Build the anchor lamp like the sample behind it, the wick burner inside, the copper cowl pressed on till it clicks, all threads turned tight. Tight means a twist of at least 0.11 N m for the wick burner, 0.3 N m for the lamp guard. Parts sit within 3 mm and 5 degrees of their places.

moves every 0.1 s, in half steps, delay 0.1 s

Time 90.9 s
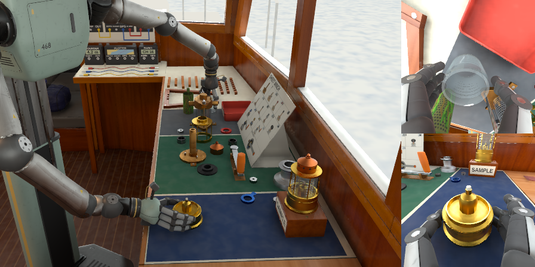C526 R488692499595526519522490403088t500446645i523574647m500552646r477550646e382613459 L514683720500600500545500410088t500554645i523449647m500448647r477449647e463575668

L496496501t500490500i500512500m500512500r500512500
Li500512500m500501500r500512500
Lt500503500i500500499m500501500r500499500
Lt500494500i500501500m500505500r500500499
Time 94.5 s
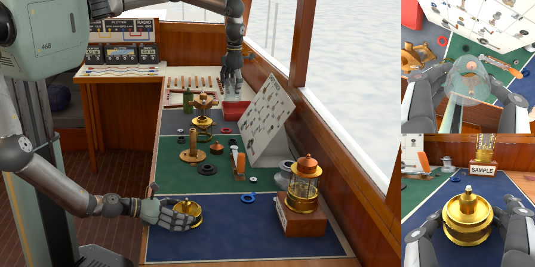C526 R488692499595526519522490403088t500446645i523574647m500552646r477550646e382613459 L534630623500600500536500407068t500543645i523463647m500457647r477464646e475538660

L479498393500502500500e532492439
L472500393498504499500e527490442
L470502394e526494439
L465504394500502500500e525494435
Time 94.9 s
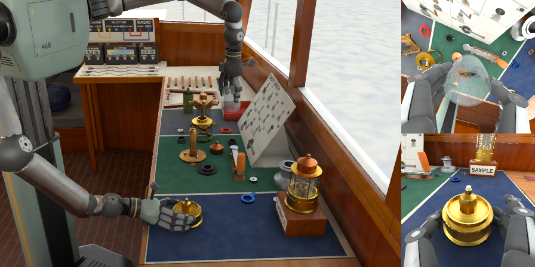C526 R488692499595526519522490403088t500446645i523574647m500552646r477550646e382613459 L530630598500600500534500406068t500543645i523463647m500457647r477464646e481535647

L461506395e524488428
L460508399500502500500e519490428
L455510399498504499500e517500428
L452514402e515506427
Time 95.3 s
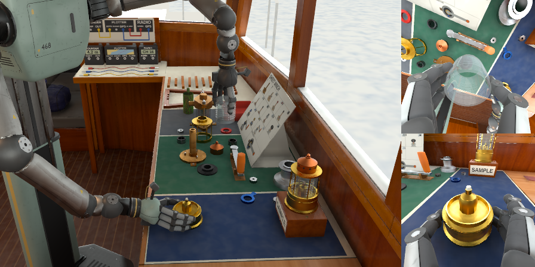C526 R488692499595526519522490403088t500446645i523574647m500552646r477550646e382613459 L523632575500600500533500406068t500543645i523463647m500457647r477464646e486533633

L449516403
L447518405500502500500
L447520405500504500500
L447524405
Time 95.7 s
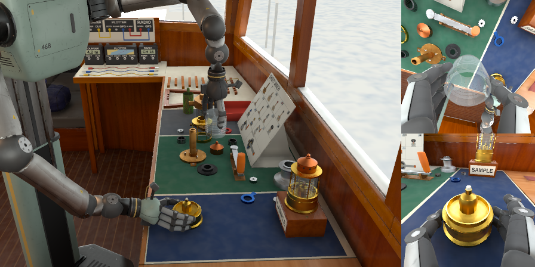C526 R488692499595526519522490403088t500446645i523574647m500552646r477550646e382613459 L513635554500600500531500405068t500543645i523463647m500457647r477464646e489535617

L447526409498502499500
L447532409
L449534410498502499500
L452540409498504499500
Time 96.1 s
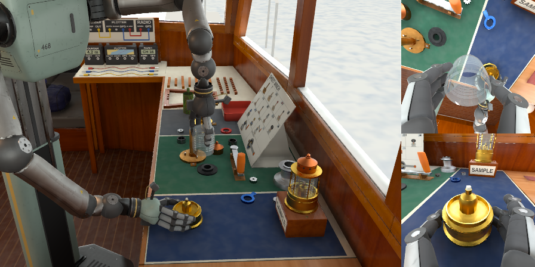C526 R488692499595526519522490403088t500446645i523574647m500552646r477550646e382613459 L502642533500600500530500404068t500543645i523463647m500457647r477464646e489540599

L456544410
L463546414500502500500e466534405
L469550419500502500500e461538406
L479544433e462536423
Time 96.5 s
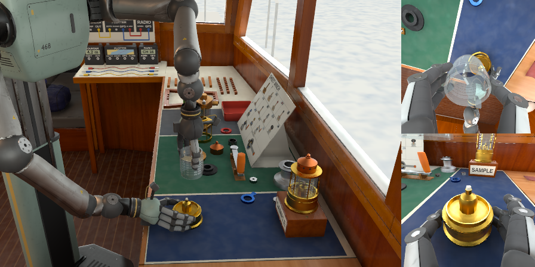C526 R488692499595526519522490403088t500446645i523574647m500552646r477550646e382613459 L493652513499600500528500404068t500543645i523463647m500457647r477464646e484548578

L484534454498502499500
L494520476
L498506493
hold
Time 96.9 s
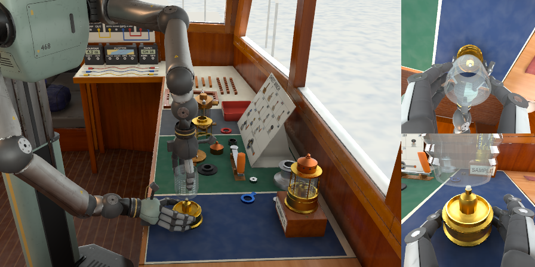C526 R488692499595526519522490403088t500446645i523574647m500552646r477550646e382613459 L490660502500600500526500404068t500543645i523463647m500457647r477464646e478554566

hold
hold
hold
L499498504
L500500506
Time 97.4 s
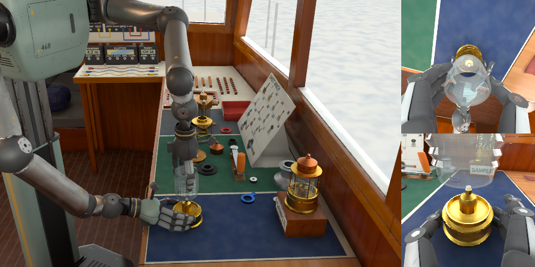C526 R488692499595526519522490403088t500446645i523574647m500552646r477550646e382613459 L490660501500600499526499404068t500543645i523463647m500457647r477464646e478554566

hold
hold
hold
L497508497503500499500
L496518492
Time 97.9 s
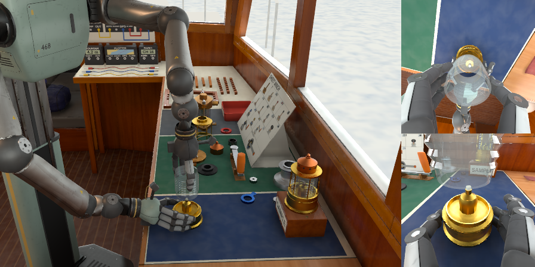C526 R488692499595526519522490403088t500446645i523574647m500552646r477550646e382613459 L490660502500600499526499404068t500543645i523463647m500457647r477464646e478554566

L496532494
L498540499
L499538502
L499526502
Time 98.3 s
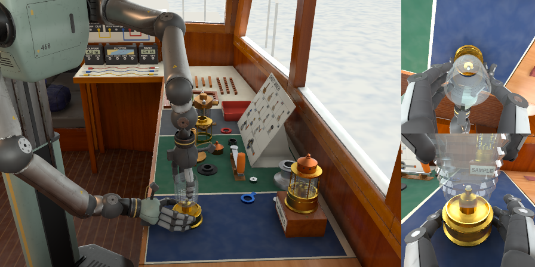C526 R488692499595526519522490403088t500446645i523574647m500552646r477550646e382613459 L490667501500600501526501404068t500543645i523463647m500457647r477464646e475559563

L497514503
hold
hold
hold
